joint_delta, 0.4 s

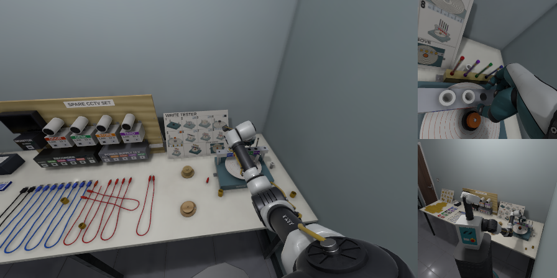R joints 33 25 71 -3 -77 41, 558 -507 162, 0 -1 -100, 64 -77 1, 19, tips 15 23 124, 15 71 125, 6 42 73, -10 40 66, -22 39 59. Torso joints 423. Base. Camera 71 -44 738, 70 -35 -62, -45 -89 0

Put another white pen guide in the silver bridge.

R506510522511474493501t500500500i500500500m500501501r500500500l501500500 B500500500
